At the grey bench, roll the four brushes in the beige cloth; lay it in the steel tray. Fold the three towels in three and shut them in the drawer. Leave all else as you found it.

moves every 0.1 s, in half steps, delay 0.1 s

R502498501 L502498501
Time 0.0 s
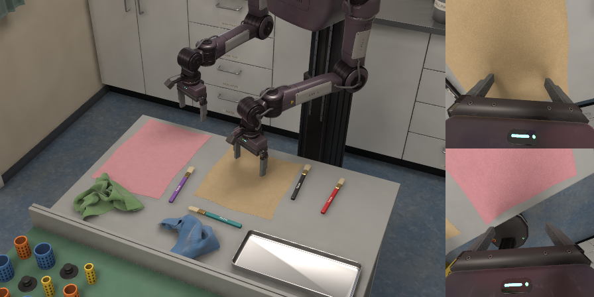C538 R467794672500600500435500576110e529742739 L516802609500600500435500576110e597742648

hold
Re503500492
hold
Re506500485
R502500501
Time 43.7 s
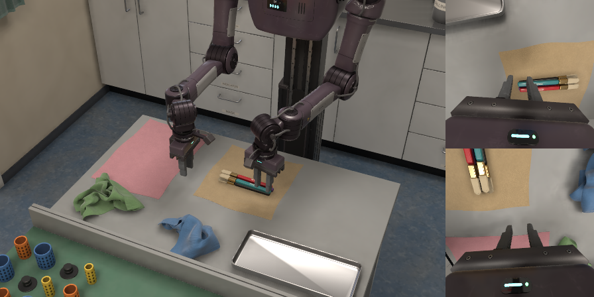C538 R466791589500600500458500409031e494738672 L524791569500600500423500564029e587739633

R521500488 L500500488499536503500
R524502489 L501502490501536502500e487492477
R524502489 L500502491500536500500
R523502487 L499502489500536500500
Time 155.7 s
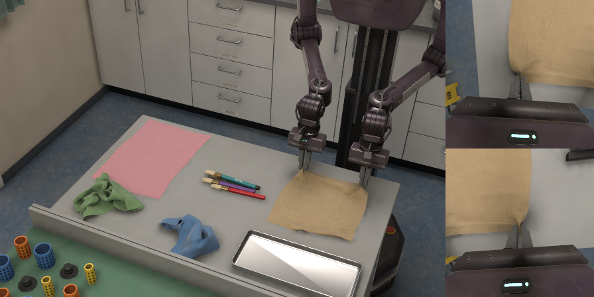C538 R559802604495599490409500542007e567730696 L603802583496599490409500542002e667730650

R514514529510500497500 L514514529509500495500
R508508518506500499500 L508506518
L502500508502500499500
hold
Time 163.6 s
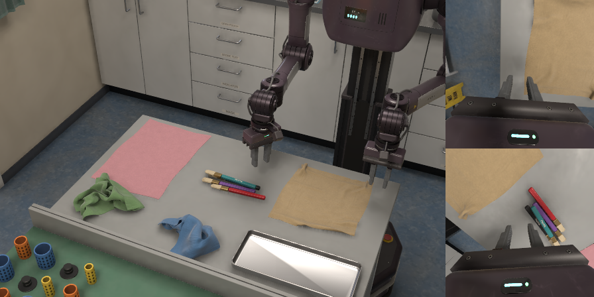C538 R522788595498600496417496445034e558742680 L610792572495599490409500542030e676739638

R459506496504464500500
R459508496502466499500
R458508494502466499500
R457512492503466501500
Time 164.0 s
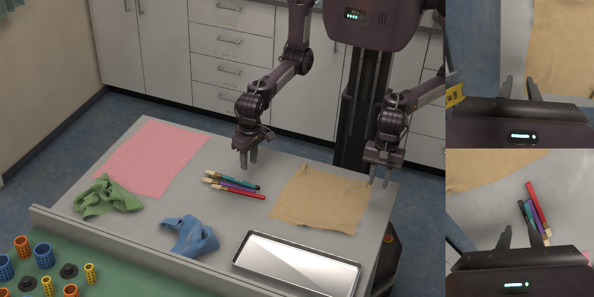C538 R514790594500600498432498426034e557742674 L610792572495599490409500542030e676739638

R454526487503472501500
R455538484500478500500
R472526491500486500500
R490506499
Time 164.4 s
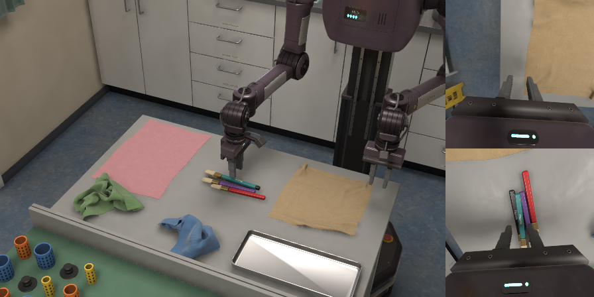C538 R503796591501600500453500412034e552741667 L610792572495599490409500542030e677739638

R501498502
hold
hold
hold
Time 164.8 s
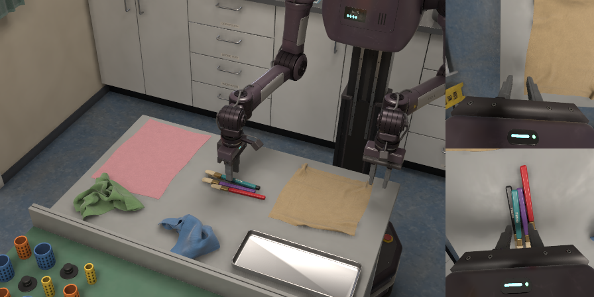C538 R501797591500600500455500411034e551741666 L610792572495599490409500542030e677739638

R502508503500500500497
R501514506
R501516506
R500516504499500503495
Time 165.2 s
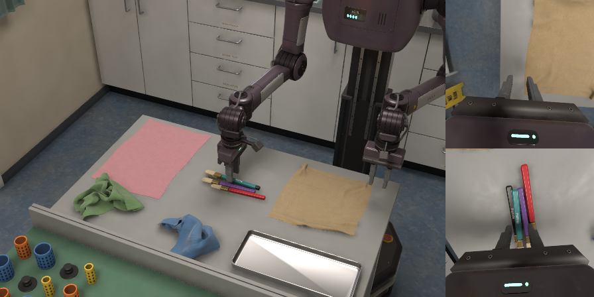C538 R501799591500600500455500411031e551741666 L610792572496599490409500542030e677739638

R501518506
R499516507
R500508504
hold
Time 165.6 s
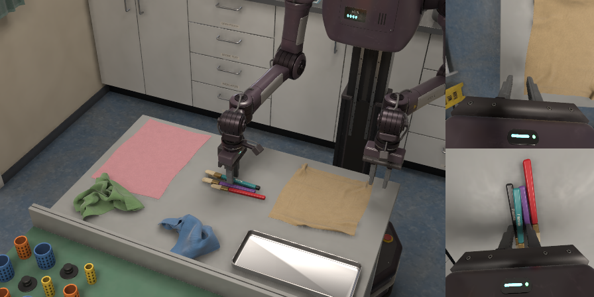C538 R501802592499600500455500411026e550741668 L610792572495599490409500542030e677739638

hold
hold
R501498502500502500496
hold
hold
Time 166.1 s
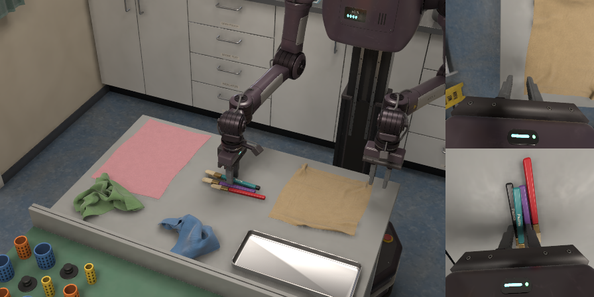C538 R501803592499600500454500411026e550741668 L610792572495599490409500542030e677739638

R501500502500498500496
R501500502500498500496
R500498500500500500496
R500498500500502500496
